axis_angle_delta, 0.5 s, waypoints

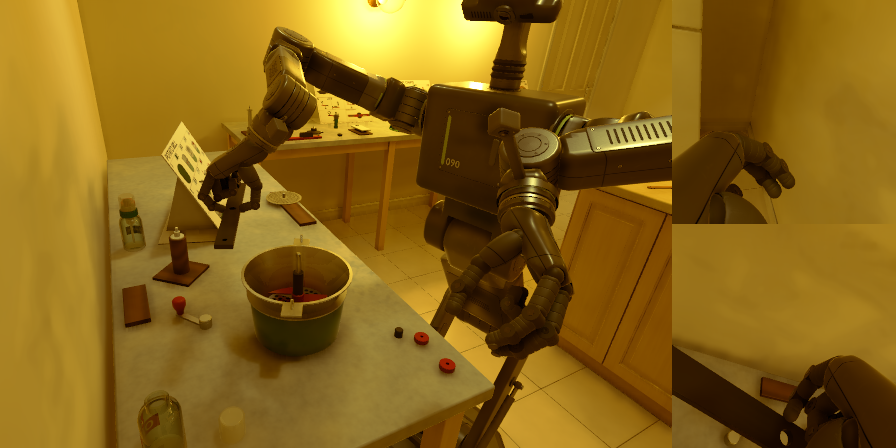R 540 -189 275, 1 3 -100, 81 -59 0, 13, tips 17 27 107, 18 65 108, 6 45 63, -10 42 56, -22 41 51. L 533 293 331, 74 -20 -64, -26 -97 0, 44, tips 15 -17 124, 24 -76 125, 6 -77 125, -10 -40 66, -22 -40 59. Base. Camera 865 433 584, -62 -66 -43, -74 67 5

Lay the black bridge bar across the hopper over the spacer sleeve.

right position: -6.0 10.8 -1.6; rotation: 0.06 0.04 -1.00 6.7; gripper: 0.0; thumb: 0.0 0.6 -0.3; index: 0.1 -0.9 -0.4; middle: 0.0 0.0 0.0; ring: 0.0 0.0 0.0; little: 0.1 0.0 0.0
left position: 0.0 0.1 0.0; gripper: 4.4; thumb: 0.0 0.0 0.0; index: 0.0 0.0 0.0; ring: 0.0 0.0 -0.1; little: 0.0 0.0 -0.1
base: 0.0 0.0 0.0
